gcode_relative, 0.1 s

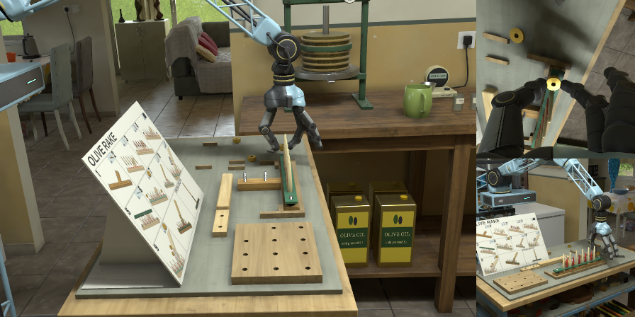R 875 198 89, -1 0 -100, 97 22 -1, 21, tips 0 -27 176, 30 95 176, 0 18 178, -30 95 176. Base. Camera 835 -1228 565, -6 94 -34, 100 5 -5

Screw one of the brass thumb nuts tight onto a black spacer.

G91 G1 X0.9 Y-0.3 Z-2.2 A0.4 B-0.3 C0.0 S6.6
